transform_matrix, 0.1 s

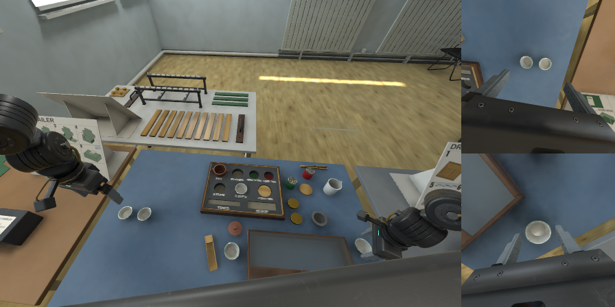R 206 -493 45, 0 0 -100, 82 -57 0, 68. L 400 359 223, 0 0 -100, 31 95 0, 110. Base. Camera 127 -9 693, 65 -7 -76, -11 -99 0
right matrix: 0.565 0.825 0.000 0.206 0.825 -0.565 -0.001 -0.493 -0.001 0.000 -1.000 0.045; gripper: 0.068
left matrix: -0.950 0.311 0.004 0.400 0.311 0.950 -0.002 0.359 -0.004 -0.001 -1.000 0.223; gripper: 0.110
base: 0.000 0.000 0.000

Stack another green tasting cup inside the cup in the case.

right matrix: 0.566 0.825 0.001 0.206 0.825 -0.566 -0.001 -0.493 0.000 0.002 -1.000 0.037
